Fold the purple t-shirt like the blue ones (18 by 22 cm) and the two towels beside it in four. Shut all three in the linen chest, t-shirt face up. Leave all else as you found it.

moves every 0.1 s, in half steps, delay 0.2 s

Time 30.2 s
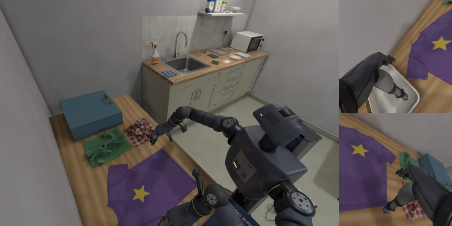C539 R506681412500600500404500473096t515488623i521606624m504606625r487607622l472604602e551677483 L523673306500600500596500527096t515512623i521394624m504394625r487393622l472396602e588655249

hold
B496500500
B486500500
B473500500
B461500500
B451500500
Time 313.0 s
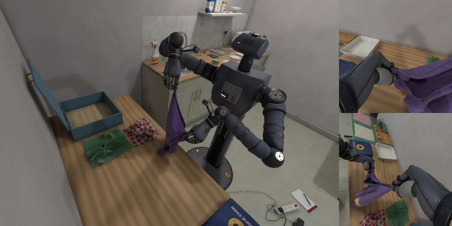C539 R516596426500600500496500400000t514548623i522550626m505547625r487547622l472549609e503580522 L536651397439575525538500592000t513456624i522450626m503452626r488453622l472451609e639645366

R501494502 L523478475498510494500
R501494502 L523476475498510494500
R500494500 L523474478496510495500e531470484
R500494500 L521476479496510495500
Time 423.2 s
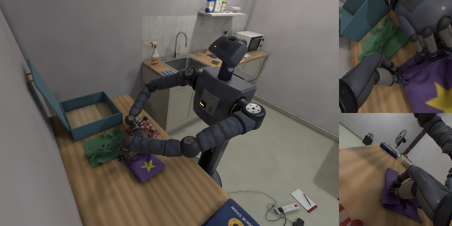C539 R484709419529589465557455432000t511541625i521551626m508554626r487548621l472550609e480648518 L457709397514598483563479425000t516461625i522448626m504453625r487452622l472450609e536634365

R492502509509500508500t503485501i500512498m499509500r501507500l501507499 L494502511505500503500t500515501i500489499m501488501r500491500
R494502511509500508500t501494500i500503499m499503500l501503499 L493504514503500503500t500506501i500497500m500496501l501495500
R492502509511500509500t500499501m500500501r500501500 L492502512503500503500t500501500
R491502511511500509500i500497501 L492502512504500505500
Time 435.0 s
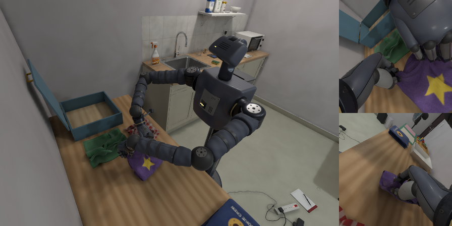C539 R487691415504600495564494424002t514540624i520557626m504557625r488548620l472551609e470628511 L462691393504600496564494424001t515466624i522451625m502449627r487453622l472451609e547628345

R516462481 L514464483503500500500
R516464481501500502500 L513464481503500500500t507455475e516478478
R516464481 L516464481501500502500
R516464481501500502500 L517464480501500502500
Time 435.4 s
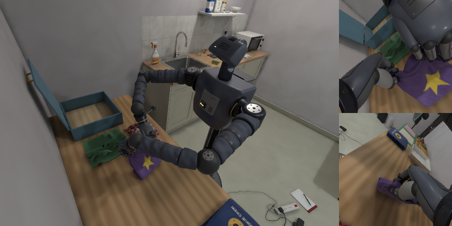C539 R490684412502600497564496424002t514540624i520557626m504557625r488548620l472551609e469625508 L465683390502600497564496424001t515466624i522450625m502449627r487453622l472451609e550625341

R517466480 L517466480
R516466478501500502500 L514466480501500502500
R516466481503500500500 L514466480
R512462484503500500500 L512464484503500500500
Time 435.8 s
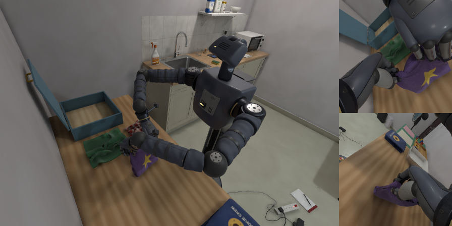C539 R494675407501600498564497423002t514540624i520557626m504557625r488548620l472551609e468621502 L469675385501600498564498424001t515466624i522450625m502449627r487453622l472451609e555621335

R509460487501500502500 L511460488
R506458492e496470490 L506458492
R504458499501500502500e498470494 L503458497e506476495
R501458502 L501458502e503472497
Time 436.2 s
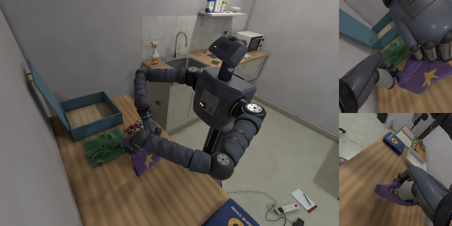C539 R496668404501600499564499423002t514540624i520557626m504557625r488547620l472551609e467618499 L471667382500600500564500424001t515466624i522450626m502449627r487453622l472451609e558618332

R500458503 L498456501
R498458504 L498458504
R497456503 L497458505
R495458504 L497458505501500502500
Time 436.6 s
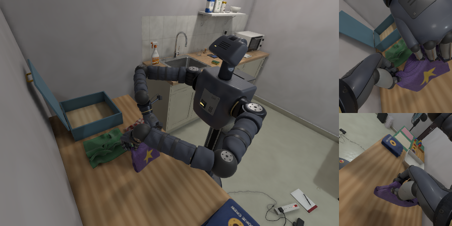C539 R496657404500600500564500423002t514540624i520557626m504557625r488547620l472551609e467611498 L471657381500600500564500424001t515465624i522450626m502449627r487453622l472451609e557612332

R497458505 L497458505
R495458507 L495456504
R494458508 L494458508
R492460509 L492460509e492472509
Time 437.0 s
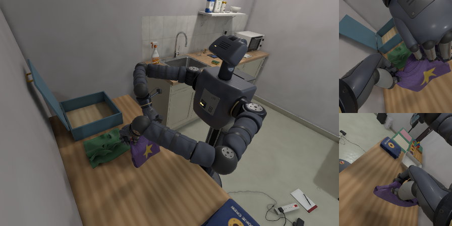C539 R495648405500600500564500424002t514540624i520557626m504557625r488547620l473551609e467607499 L470647383500600500564500424001t515465624i522450626m502449627r487453622l472451609e556608333

R492460512e502480509 L492458512
R491458513e504474510 L491460513
R491462513 L491462513
R492466512 L491466513
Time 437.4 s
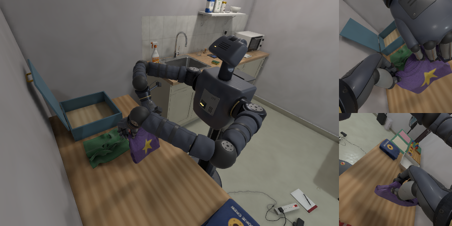C539 R493638407500600500564500423002t514540624i520557626m504557625r488547620l472551609e467603501 L468638385500600500564500424001t515465624i522450626m502449627r487453622l472451609e554602336

R491470511 L491470511
R492480509 L494478508
R495486507 L495484507
R498492504
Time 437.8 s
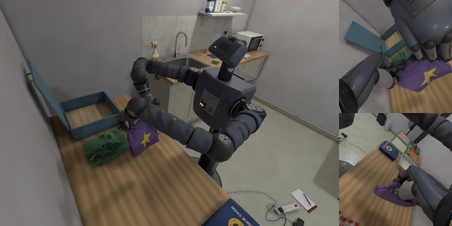C539 R491631410500600500564500423002t514540624i520557626m504557625r488547620l472551609e468601503 L466631388500600500564500424001t515465624i522450626m502449627r487453622l472451609e551599339

R500496500 L500498500
hold
hold
hold
